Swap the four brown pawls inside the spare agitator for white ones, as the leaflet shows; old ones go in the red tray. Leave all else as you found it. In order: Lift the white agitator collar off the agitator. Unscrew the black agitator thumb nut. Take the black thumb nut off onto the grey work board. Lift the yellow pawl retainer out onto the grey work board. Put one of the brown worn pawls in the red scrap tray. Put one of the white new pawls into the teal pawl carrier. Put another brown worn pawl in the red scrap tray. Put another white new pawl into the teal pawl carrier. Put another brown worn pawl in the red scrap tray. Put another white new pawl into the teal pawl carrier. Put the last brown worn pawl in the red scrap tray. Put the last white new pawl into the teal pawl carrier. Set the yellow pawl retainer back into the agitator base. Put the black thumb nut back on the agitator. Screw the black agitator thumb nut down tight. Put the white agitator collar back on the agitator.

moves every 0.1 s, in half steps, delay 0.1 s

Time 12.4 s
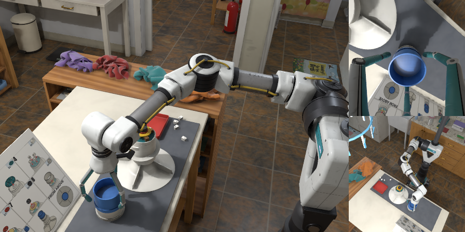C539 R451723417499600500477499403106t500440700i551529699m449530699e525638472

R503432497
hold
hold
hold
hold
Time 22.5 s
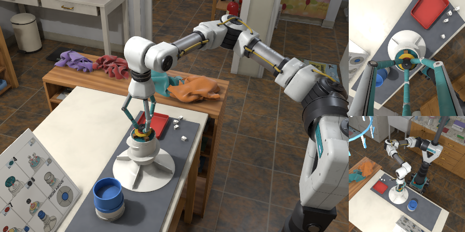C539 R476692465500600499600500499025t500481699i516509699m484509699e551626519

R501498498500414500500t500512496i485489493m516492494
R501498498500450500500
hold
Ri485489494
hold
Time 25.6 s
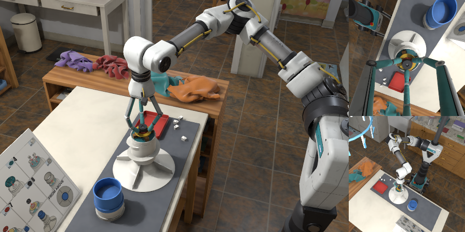C539 R476692465501600500410501543035t500476700i520512699m479512699e554608513

R502496496502644501500e508464477
R502498496499644502500
R501498498499642502500e507462475
R503498499500626500500
R501496498500604500500
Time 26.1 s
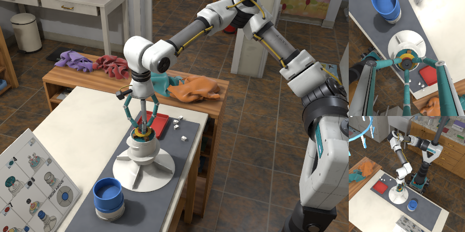C539 R476692465500600500491500600035t500476700i520512699m479512699e556600508

R502498496500568500500
hold
hold
hold
hold
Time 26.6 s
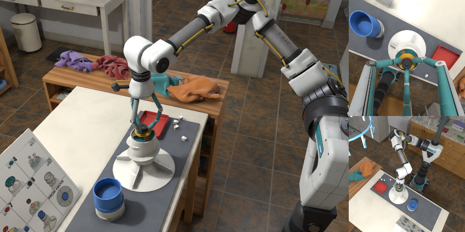C539 R476692465500600499538500592035t500476700i520512699m479512699e556596505

hold
R503498499502490501500t500505500i496498500m505498500
R503498499502478501500i492495500m509495500
R503498497500454500500t500506500i496498500m504498500
R502498496500428500500t500502499i499500499e495522515
R502498496500400500500t500508497i492495496m509495496
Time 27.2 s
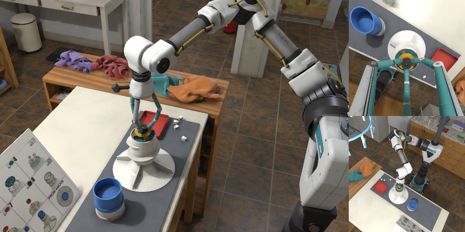C539 R476692465500600500528500596027t500480700i517510700m483509700e556597506

R502496496500378500500t500514495i484489494m517491493
R503496497500364500500t500517494i481486492m522489491e492540527
R503496499500358500500
R503496499500356500500t500515495e492538523
R501496498500356500500
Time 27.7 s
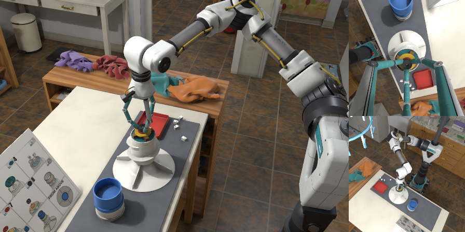C539 R476692465500600500447500585024t500482699i516510699m484509699e555604511

R502496496500356500500e491534516
R502496496500356500500
R502496496500356500500e493532515
R502496496500354500500
R502496496500354500500e496530514
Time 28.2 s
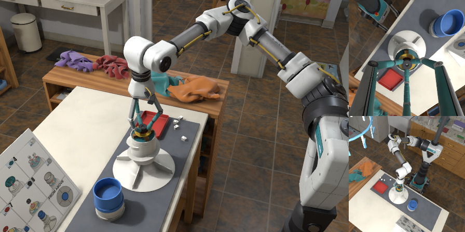C539 R476692465500600500400500497024t500482699i516510699m485509699e554611515

R503496497502356501500
R503496497502356501500
R503496497500356500500e494526508
R503496497501356498500
R503496497500356500500m522490492
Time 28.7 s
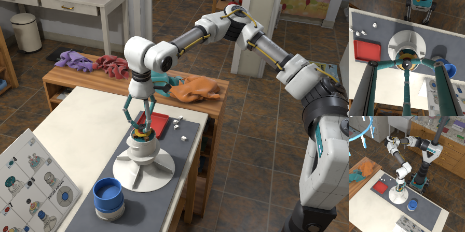C539 R476692465500600500452500412024t500482699i516510698m484509699e552617517

R503496497500356500500e494530508
R503496497500354500500
R503496497502354501500e494522504
R503496497502356501500
R503496497502356501500e496522505
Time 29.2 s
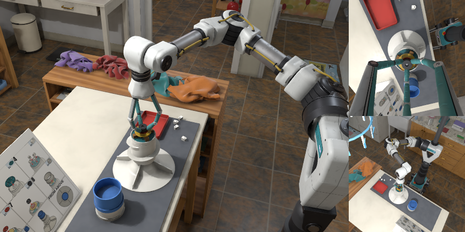C539 R476692465500600500551500414024t500482699i516510699m485509699e551622519

R503496499500356500500
R503496499500354500500e496522505
R503496499500358500500
R503496499500374500500e496512500
R503496499500396500500
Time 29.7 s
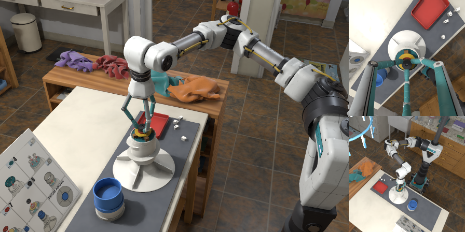C539 R476692465500600500600500500024t500482699i516509699m485509699e550627520

R503496499502432501500
hold
hold
R501496498500498500500
hold
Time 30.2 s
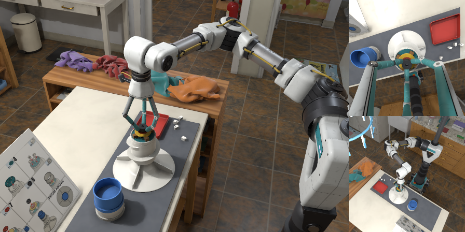C539 R476692465500600500589500546024t500482699i516509699m485509699e550628520

hold
hold
R503496499500510500500t500507498i490493497m511495496
R503496499500522500500t500499500i499500500m500499500
R503496499500546500500i501501500m499500500
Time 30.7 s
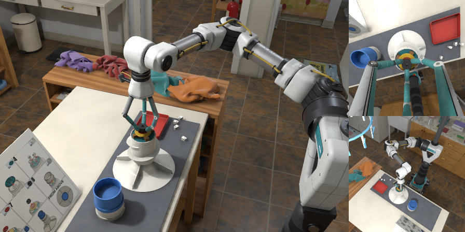C539 R476692465500600500590500544024t500481699i516509699m484509699e550628519

R501496498500570500500t500499500i501501500m499501500e503490499
R502498496500600500500t500499500i502501500m499501500
R502498496502622501500t500498500i502502500m498500500
R502498496502636501500i501501500e503484497
R502498496500642500500i501501500m498501500
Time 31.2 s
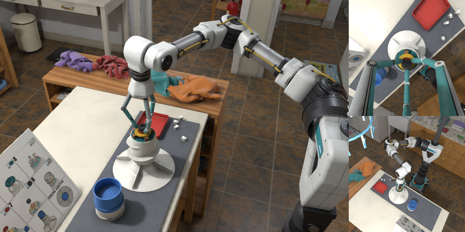C539 R476692466500600500599500483031t500478699i519511699m481511700e550626519

R502498496500644500500t500499500m498501500e507480499
R503498497500646500500i501501500
R502496496500646500500e504478495
R502496496500644500500t500499501
R502498496500644500500i501500501e505476494
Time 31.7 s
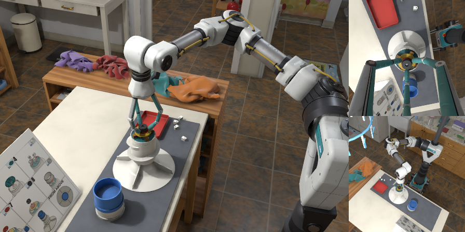C539 R476692465500600500536500407035t500477699i520512699m479512700e551622519

R502498496500644500500t500499500i501500500
R503498497500644500500e505476494
R501496498500644500500
R501496498500644500500e506472492
R501498498500644500500
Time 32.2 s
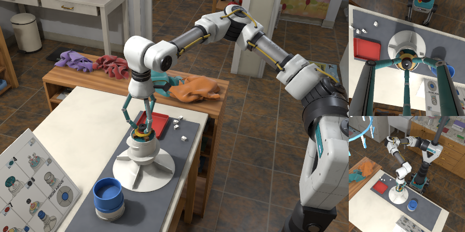C539 R476692465500600500438500421036t500475699i521512699m479512700e552617517

R502498496500644500500
R503498497500644500500e505474489
R503498497500646500500
R501496498502644501500e507466484
R502496496500644500500
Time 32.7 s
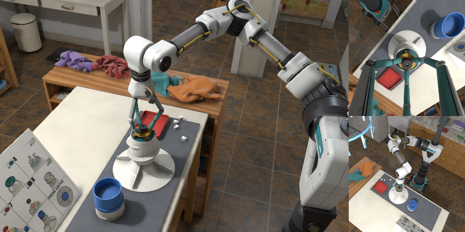C539 R476692465500600500401500514036t500475699i521512699m479512700e554611515

R501496498500644500500e506468483
R503498497500644500500
R503498499502644501500e507464479
R502498496502644501500
R502496496500642500500e507464475
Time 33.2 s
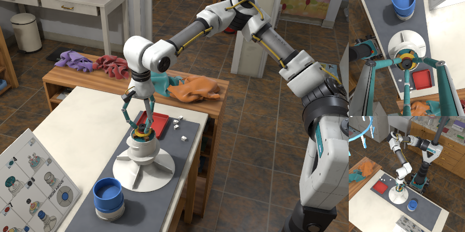C539 R476692465500600500461500592036t500475699i521512699m479512700e555604511

R502496496499626502500
R501498498499604502500
R503498499500568500500
hold
hold
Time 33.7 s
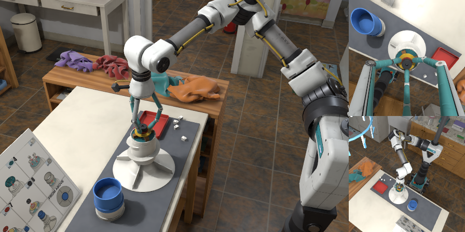C539 R476692465500600499536500593036t500475699i521512699m479512700e556597506

hold
hold
R502496496502490501500t500502500i498499500m503498500
R502496496502478501500t500508500i494496500m505497500
R502498496500454500500t500510500i491495500e496512509
R501498498500428500500t500500501i496498500m505497500
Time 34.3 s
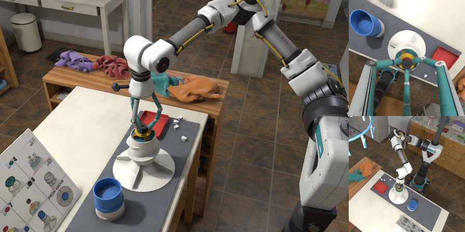C539 R476692465500600500534500594030t500479699i519511699m482510700e556597506

R503498499500400500500t500503498i496497498m506497498
R503498497500378500500t500510496i489492495m514493495e493538525
R502498496500364500500t500515494i484488493m519492492
R502498496500358500500t500514495m518492493e492538523
R502496496500356500500t500513496
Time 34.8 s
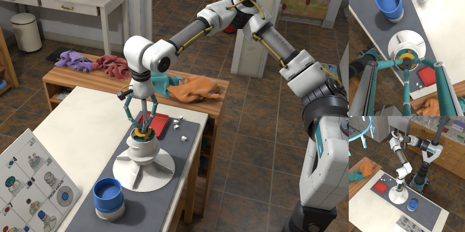C539 R476692465500600500465500594024t500482699i516510699m484508699e555603510

R501496498500356500500t500510497i488490495m514494495
R502496496500356500500t500511497i487489495m515493495e494536519
R502496496500356500500i486488494m516492494
R502496496500354500500t500512497e493532515
R502496496500354500500i485488494m517492494
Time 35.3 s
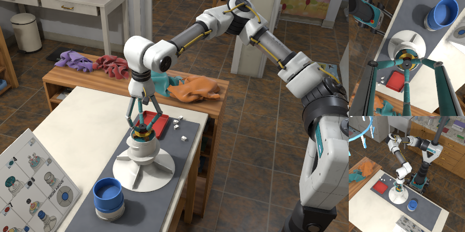C539 R476692465500600500402500518024t500482699i516510699m484509699e554610514

R502496496500354500500t500515496i483487493m519491493e493528510
R503496497500356500500t500515495i482486492m521490492
R503496497500356500500
R503496497502356501500e493530510
R503496497502356501500
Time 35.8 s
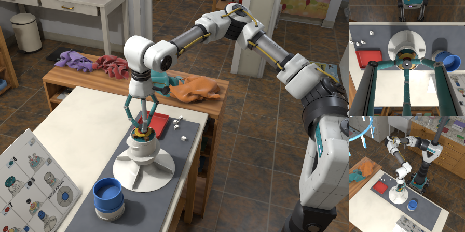C539 R476692465500600500435500424024t500482699i516510699m485509699e553616517

R503496497502356501500e493524506
R503496497501356498500
R503496497501354498500e494524504
R503496497500354500500
R503496497500354500500e498520505
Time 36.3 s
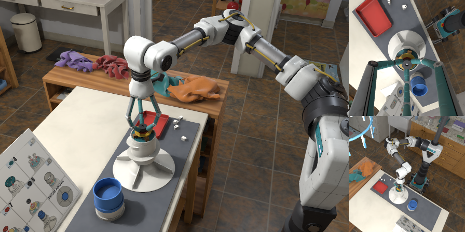C539 R476692465500600500532500405024t500482699i516510699m484509699e551621518

R503496499500356500500
R503496499502356501500
R503496499502356501500i483485492m521491492e498522505
R503496499500358500500
R503496499500374500500
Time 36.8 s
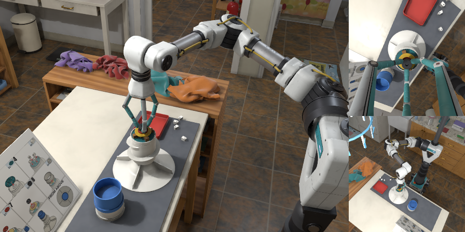C539 R476692465500600500598500480024t500482699i516510699m484509699e550626519

R501496498500396500500e500516504
R503496499500432500500
hold
hold
hold
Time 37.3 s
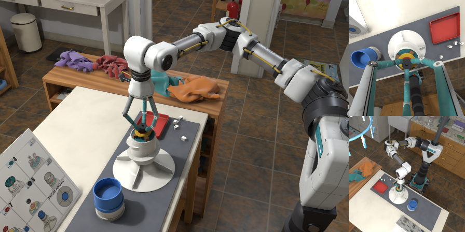C539 R476691465500600500589500546024t500482699i516509699m485509699e550628520

hold
hold
R501496498502510501500t500508498i491493497m510495497
R501496498502522501500t500499500i500500501m500500501
R501496498500546500500i501500500m499500500
R501498498500572500500t500499500i501501500m499500500e504488500
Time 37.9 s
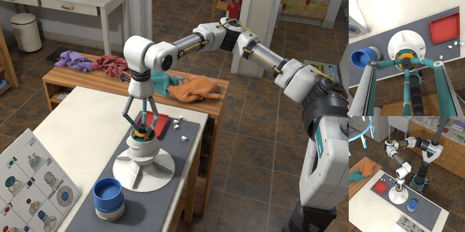C539 R476691465500600500591500542025t500481699i517509699m484510700e550628519

R501498498499600502500t500499500i501501499m499500499
R502498496502622501500t500498499i502502499m498500499
R503498497500636500500t500498500m499500499e502482496
R502498496500642500500t500499500
R502496496500644500500
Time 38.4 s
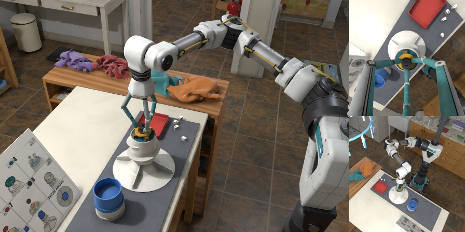C539 R476691465500600500597500474032t500478698i520511698m481511699e551626519

R502498496500644500500i500500501m498501500e505484498
R502498496500644500500t500499501i501501501
R502498496500644500500e506478496
R503498497500646500500
R502496496500646500500e507474494
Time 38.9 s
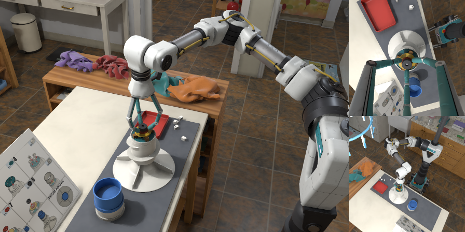C539 R476691465500600500527500404035t500476700i521512699m479512699e551621518

R502498496500644500500
R502496496500644500500t500499500e506472492
R501498498500644500500
R503498499500644500500m500500501
R501498498500644500500e506476492
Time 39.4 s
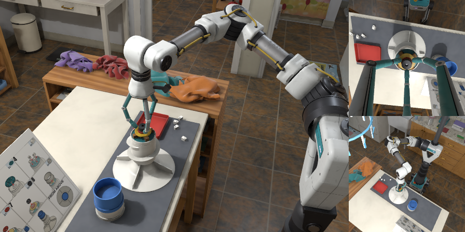C539 R476691465500600500430500428036t500475700i521512699m479512699e553616517

R503498499500644500500
R502496496500646500500e507466485
R502496496500646500500
R502496496500644500500
R503498499500644500500e506468483
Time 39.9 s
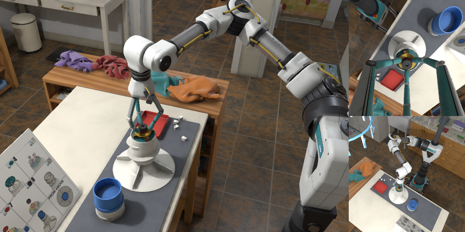C539 R476691465500600500403500524036t500475700i521512699m479512700e554609514

R503498499500644500500
R502496496502644501500
R502496496502644501500e506466476
R502498496500642500500
R501498498500626500500
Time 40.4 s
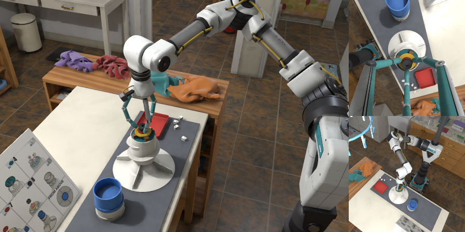C539 R476691465500600500471500596036t500475700i521512699m479512700e555602510

R503498497500604500500e505474480
R501496498502568501500
hold
R502496496
hold
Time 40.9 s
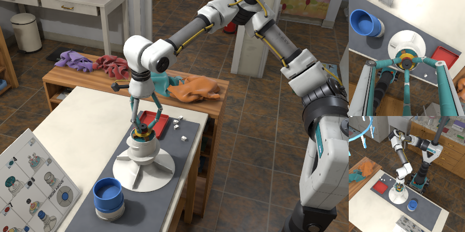C539 R476691465500600500537500593036t500475700i521512699m479512700e556597506

hold
hold
R503498497500490500500t500506500i495498500m505497500
R501498498500478500500t500511500i491495500
R501498498500454500500t500506500i496498500m505497500
R501498498500428500500t500502499m502499499
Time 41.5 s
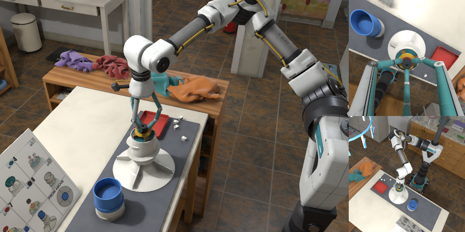C539 R476691465500600500534500594027t500480700i517510700m483510700e556597506

R503498497500400500500t500508497i492494497m511495496e496530524
R503498497500378500500t500513495i486489494m517491493
R501498498500364500500i486489494e493538525
R501498498500358500500t500513496m516492495
R501496498500356500500e493538521
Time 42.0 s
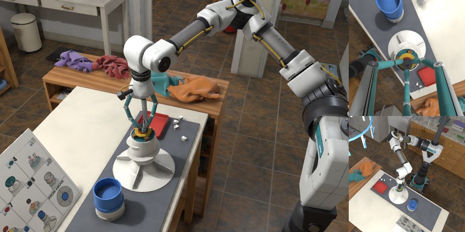C539 R476691465500600500465500594025t500481699i516510699m484509699e555603511

R502496496500356500500
R502498496500354500500i485490494m516492494e493534516
R502498496500354500500t500515495i483489493m518490493
R502498496500356500500t500512497i486491495m515492495
R502496496500356500500t500514496i484490494m517491494e492530512
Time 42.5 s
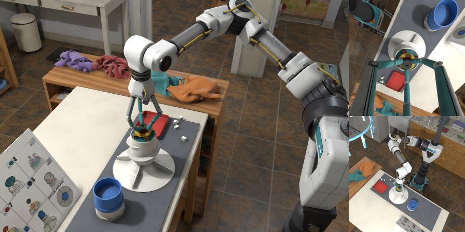C539 R476691465500600500402500517024t500482699i516510699m484509699e554610515

R502496496500356500500t500512497i486491495m515492495
R502496496500354500500i486490495
R503498497500354500500t500514496i484489494m517491494e493530510
R501498498502356501500t500513496i485490494m517491494
R502498496502356501500t500515495i483489493m519490493
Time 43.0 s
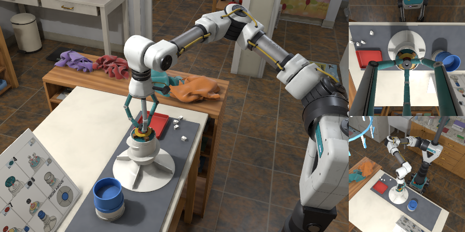C539 R476691465500600499435500424024t500482699i516510699m484509699e553617517

R502498496502356501500t500512496i486490494m515492494e493526506
R502498496501354498500i486490495
R503496497501354498500e496522505
R503498497500356500500
R503496497500356500500m515492495e499524508
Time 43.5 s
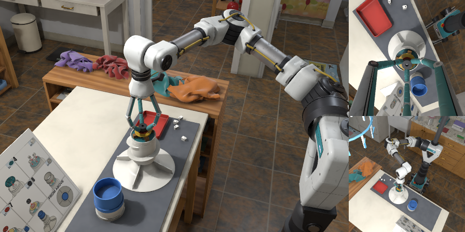C539 R476691465500600500533500406024t500482699i516510699m484509699e551622518

R503498497500356500500t500513496i485490494m516491494
R502498496502356501500e498522505
R503498497500354500500t500515495i483489493m518490493
R503496497500358500500t500512497i486491495m515492495e497516503
R501496498500374500500
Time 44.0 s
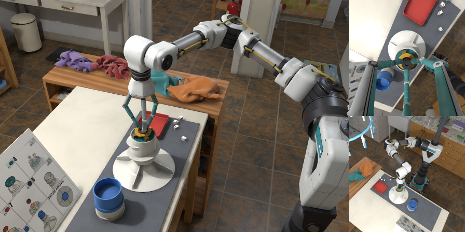C539 R476691465500600500598500480024t500481699i516509699m484509699e550626519

R501498498500396500500t500514496i484489494m517491494
R503498497500432500500t500512497i486490495m515492495
hold
hold
hold
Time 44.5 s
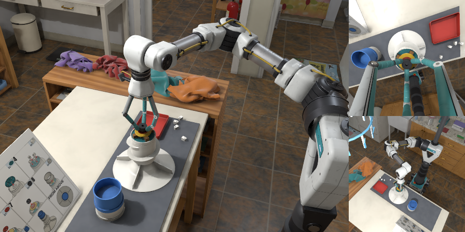C539 R476691465500600500589500546024t500481699i516509699m484509699e550629520

hold
R501498498
R501498498500504500500t500506498i493496498m507496498
R501498498502514501500t500499500i500500501m501500500
R502498496502534501500i501500500m499500500
R502498496500558500500t500499500i501501500m499500500e503488499
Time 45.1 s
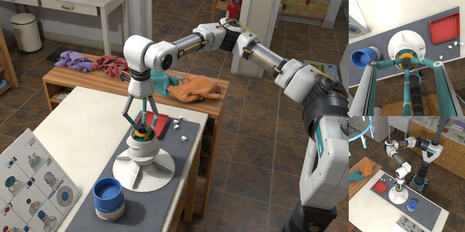C539 R476691465500600500590500543027t500480700i517510700m483510700e550629520

R502498496500586500500t500498500i502501500m498500500
R501496498500612500500t500497500i502502500m498501500
R503496499502632501500t500497500i502501500m497502500e506486501
R503498499500642500500i502501500
R502498496500644500500e507480499
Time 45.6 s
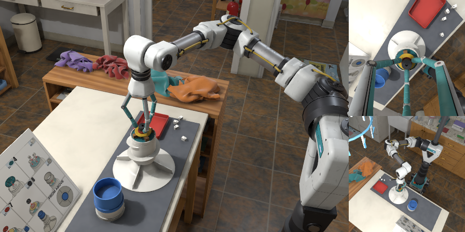C539 R476691466500600500596500473034t500476700i520511700m480512700e550626519

R502496496499644502500
R502496496502646501500e506476496
R502498496500646500500
R502498496500646500500e504480495
R501498498500646500500
